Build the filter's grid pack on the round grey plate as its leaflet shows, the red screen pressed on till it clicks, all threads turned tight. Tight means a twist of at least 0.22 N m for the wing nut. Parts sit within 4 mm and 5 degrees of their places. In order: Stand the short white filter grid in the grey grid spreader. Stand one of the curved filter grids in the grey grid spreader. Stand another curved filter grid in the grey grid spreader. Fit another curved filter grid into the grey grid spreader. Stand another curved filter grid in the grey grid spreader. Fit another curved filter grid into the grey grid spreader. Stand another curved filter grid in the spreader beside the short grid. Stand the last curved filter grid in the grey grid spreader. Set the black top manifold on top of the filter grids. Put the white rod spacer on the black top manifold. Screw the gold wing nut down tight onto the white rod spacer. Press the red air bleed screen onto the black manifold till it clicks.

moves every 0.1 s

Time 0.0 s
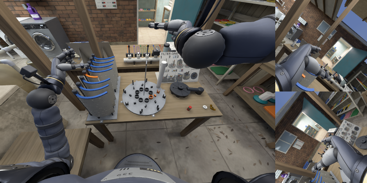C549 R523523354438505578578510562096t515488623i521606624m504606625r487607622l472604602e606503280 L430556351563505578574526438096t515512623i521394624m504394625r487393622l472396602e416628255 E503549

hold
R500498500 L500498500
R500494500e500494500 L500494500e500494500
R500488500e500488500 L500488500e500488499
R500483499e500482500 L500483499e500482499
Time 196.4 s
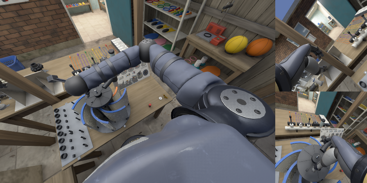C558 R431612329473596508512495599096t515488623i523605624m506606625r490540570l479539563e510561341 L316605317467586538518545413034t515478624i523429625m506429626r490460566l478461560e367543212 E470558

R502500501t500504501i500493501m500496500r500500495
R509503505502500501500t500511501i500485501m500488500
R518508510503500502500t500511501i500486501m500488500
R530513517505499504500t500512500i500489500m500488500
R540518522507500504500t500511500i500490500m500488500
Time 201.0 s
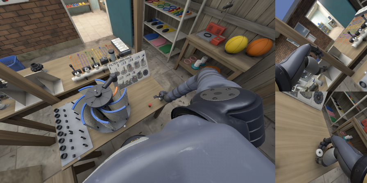C558 R558710363500600500506500600035t515521624i524571625m506572625r490540566l479539559e586588328 L316605317467586538518546413034t515478624i523429625m506429626r490460566l478461560e366543212 E470558

Rt500504500i500496500m500496500
Rt500504500i500496500m500496500
Rt500504500i500496500m500496500
Rt500504500i500496500m500496500
Rt500499500i500501500m500496500
Rt500499500i500501500m500496500
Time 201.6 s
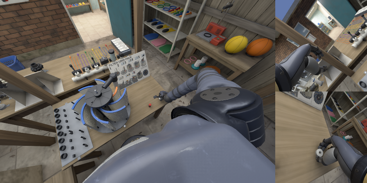C558 R558710363500600500506500600027t515524625i524566626m506566625r490540566l479539559e586588328 L316605317467586538518546413034t515478624i523429625m506429626r490460566l478461560e366543212 E470558

R500498500t500505499i500497500m500499500r500500499
R500489499t501512498i499494499m500499499r500500497l500500498
R499478499
R496469500500499500500t500508499i499496499m500498499r500500497l501500497
R490465498500497500500t501508498i500495498m500496498r500500497
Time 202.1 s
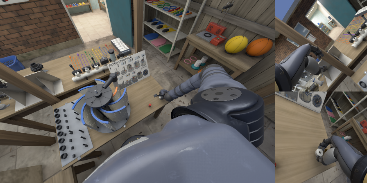C558 R558702362500600500506500600025t515526624i523566626m506566625r490540563l479539557e590582328 L316605317467586538518545413034t515478624i523429625m506429626r490460566l478461560e366543212 E470558

R478463495500494500500t501509497i500494498l501501498
R466464491500491500500t501511497m500495498r500500497l500500498
R460464490500490500500t501513497i499493499l500500498e502484505
R458465490500489500500t502514496i498492498m500495498r500501497l500500498e499486506
R459465489500489500500t502513497r500501497l500501498e498488506
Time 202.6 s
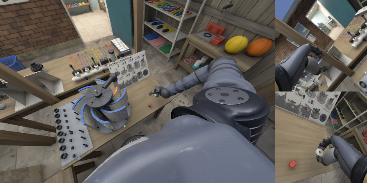C558 R540682358501600500490500600024t515527624i524566626m506566624r490540559l479540554e594572330 L316605317467586538518545413034t515478624i523429625m506429626r490460566l478461560e366543212 E470558

R459465489500489500500l500501498e496489507
R458465489500489500500r500501498
R458466489499489501500
R458466490499489501500r500501499l500501499
R458466490500489500500
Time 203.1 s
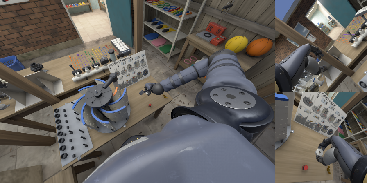C558 R520665352500600500472500596024t515527624i524565625m506565624r490542557l478541552e591568334 L316605317467586538518546413034t515478624i523429625m506429626r490460566l478461560e366543212 E470558

R457466489500489500500e481492514
R457467489500489500500r499501499e477490516
R457467489500489500500
R456468489500488500500
R456468488499488500500
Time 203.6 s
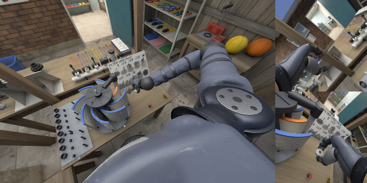C558 R495645346501600500451500587024t515527624i524565625m506565624r490543556l478542551e579563342 L316605317467586538518545413034t515478624i523429625m506429626r490460566l478461560e367543212 E470558

R456469489499488500500e468488514
R455470489500488501500e465487513
R454470489500489501500e464486512
R454470488500489500500e461486510
R454471488500488500500e462485508
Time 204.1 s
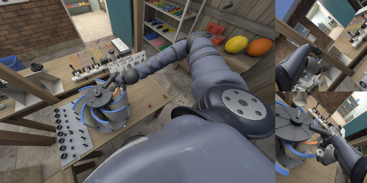C558 R470629340500600500433500574024t515527624i524565625m506565624r490543556l478542551e560556348 L316605317467586538518545413034t515478624i523429625m506429626r490460566l478461560e366543212 E470558

R455472488500488500500e463483506
R455471488500488501500e462482503
R454471488500488501500
R454471489500488500500
R455473489500488500500
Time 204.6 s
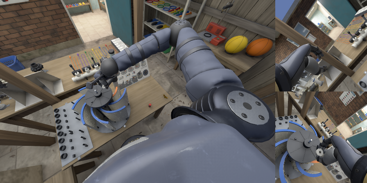C558 R446614333501600500418501557024t515527624i524565625m506565624r490543556l478542551e539547350 L316605317467586538518545413034t515478624i523429625m506429626r490460566l478461560e366543212 E470558

R459477489500489501500
R470491492500492501500e476495496
R483505496500495500500e484501497
R494508498e494502499
hold
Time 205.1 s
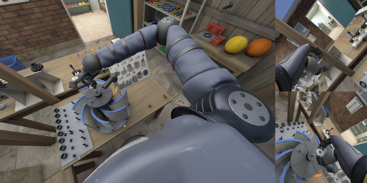C558 R432610329501600500411501546024t515527624i524565625m506565624r490543556l478542551e527545348 L316606317467586538518545413034t515478624i523429625m506429626r490460566l478461560e367543212 E470558

hold
hold
R500500500
hold
hold
hold
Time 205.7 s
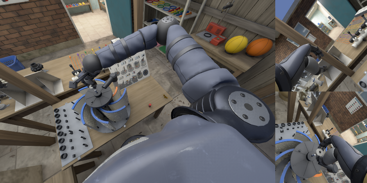C558 R432610329501600500411500546024t515527624i524565625m506565624r490543556l478542551e527545348 L316605317467586538518545413034t515478624i523429625m506429626r490460566l478461560e367543212 E470558

R501508500498500502500
R502516500497500503500
R503518500497500503500
R502516501497500502500
R501514500
